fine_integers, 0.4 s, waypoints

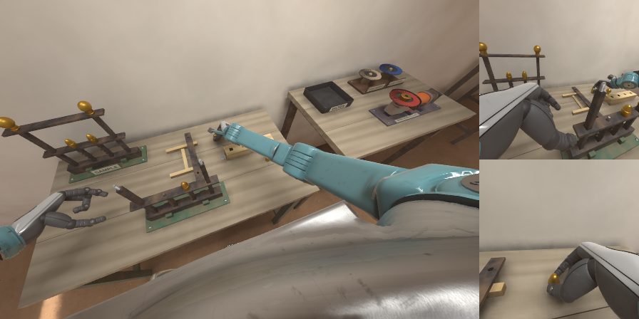R 662 -100 28, 29 50 -82, 87 -50 0, 8, tips 15 29 124, 16 61 125, 7 44 68. L 376 282 203, 0 -71 -70, -100 0 0, 37, tips 15 -11 124, 15 -83 126, 6 -44 74. Base. Head -21 57. Camera 125 -24 634, 51 -19 -84, -35 -94 0
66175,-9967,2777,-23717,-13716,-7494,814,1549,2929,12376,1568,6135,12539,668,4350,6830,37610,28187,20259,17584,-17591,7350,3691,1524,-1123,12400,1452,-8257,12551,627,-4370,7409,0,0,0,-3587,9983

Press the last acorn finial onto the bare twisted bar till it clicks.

65554,-9430,5697,-23502,-13999,-7417,0,1643,3926,12179,1661,5130,12243,674,4358,6347,37606,28186,20262,17584,-17591,7351,3662,1453,-1133,12398,1459,-8248,12512,629,-4342,7377,-13,14,0,-3570,9977
